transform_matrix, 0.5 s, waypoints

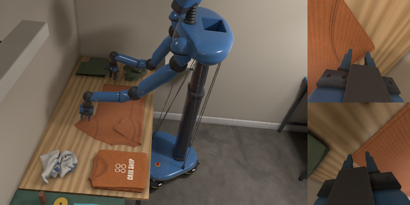R 565 -297 81, 6 0 -100, -82 58 -5, 40. L 684 229 72, 17 0 -99, 97 17 17, 40. Base. Camera 268 1571 1479, -4 -75 -66, -99 -4 10
right matrix: -0.575 -0.817 0.055 0.565 -0.818 0.575 0.000 -0.297 -0.032 -0.045 -0.998 0.081; gripper: 0.040
left matrix: -0.165 0.971 0.170 0.684 0.986 0.169 -0.004 0.229 -0.033 0.167 -0.985 0.072; gripper: 0.040
base: 0.000 0.000 0.000

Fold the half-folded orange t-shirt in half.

right matrix: -0.575 -0.816 0.056 0.564 -0.818 0.576 0.001 -0.297 -0.033 -0.046 -0.998 0.082
left matrix: -0.165 0.971 0.171 0.683 0.986 0.169 -0.004 0.229 -0.033 0.168 -0.985 0.073
base: 0.032 0.001 -0.001
